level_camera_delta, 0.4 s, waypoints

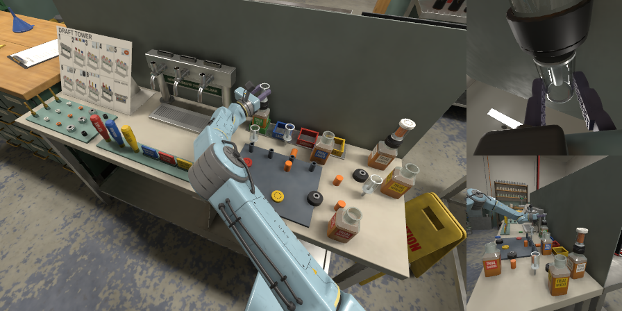R 118 462 683, 77 -19 61, -62 2 78, 32. Base. Camera 1472, 0 77 64, 100 0 0

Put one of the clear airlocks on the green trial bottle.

R500503500500500500510 B500499500
